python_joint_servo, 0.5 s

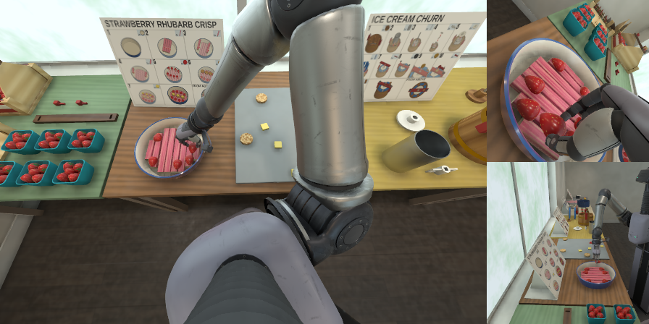R joints 139 9 22 120 -77 7 27, 432 14 79, 0 0 -100, 53 85 0, 13, tips 13 21 104, 13 56 106, 6 37 56, -8 35 50. Torso joints 712. Base. Head -26 67. Camera 103 -26 580, 35 -17 -92, -44 -90 0
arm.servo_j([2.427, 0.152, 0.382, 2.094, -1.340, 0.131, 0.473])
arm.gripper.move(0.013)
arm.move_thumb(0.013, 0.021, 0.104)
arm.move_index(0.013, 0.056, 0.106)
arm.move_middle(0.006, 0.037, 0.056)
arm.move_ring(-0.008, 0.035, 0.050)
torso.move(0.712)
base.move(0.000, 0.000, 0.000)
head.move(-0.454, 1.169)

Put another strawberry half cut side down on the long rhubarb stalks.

arm.servo_j([2.177, 0.086, 0.744, 1.820, -1.274, -0.167, 0.367])
arm.gripper.move(0.000)
arm.move_thumb(0.014, 0.028, 0.103)
arm.move_index(0.014, 0.049, 0.104)
arm.move_middle(0.005, 0.037, 0.056)
head.move(-0.454, 1.167)
